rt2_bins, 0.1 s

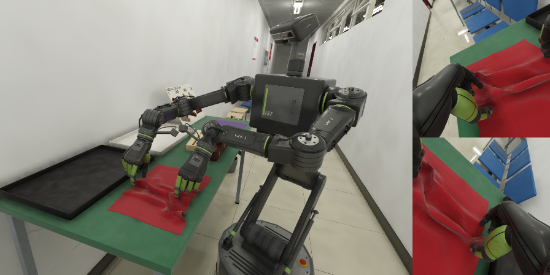R 603 -252 823, 1 -6 -100, 91 41 -1, 25, tips 15 19 124, 15 74 125, 6 43 74, -10 40 66, -21 39 59. L 535 -99 822, 10 -25 -96, -91 -41 1, 25, tips 15 -19 124, 15 -75 125, 6 -44 74, -10 -40 66, -22 -40 59. Base. Camera 949 384 1235, -69 -64 -33, -69 72 6

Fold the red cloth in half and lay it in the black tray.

0 128 128 128 128 128 128 189 128 128 128 128 128 128 128 128 128 128 128 128 128 128 128 128 128 128 128 128 128 189 128 128 128 128 128 128 128 128 128 128 128 128 128 128 128 128 128 128
